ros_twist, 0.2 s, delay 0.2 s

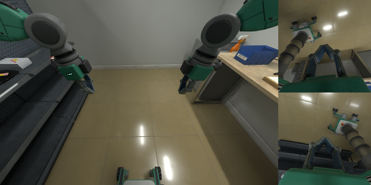R 407 -185 180, 0 14 -99, -100 -1 0, 0. L 409 193 183, 0 -14 -99, 100 1 0, 0. Base. Head 0 45. Camera 125 -8 459, 70 0 -71, 0 -100 -1

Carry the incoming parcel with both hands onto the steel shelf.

right_twist: {linear: {x: 0.000, y: 0.020, z: 0.003}, angular: {x: -0.02, y: 0.00, z: 0.00}}
right_gripper: {position: 0.000}
left_twist: {linear: {x: 0.000, y: 0.020, z: -0.004}, angular: {x: -0.02, y: 0.00, z: 0.00}}
left_gripper: {position: 0.000}
cmd_vel: {linear: {x: 0.039, y: -0.038}, angular: {z: -0.19}}
head: {pan: 0.00, tilt: 0.00}
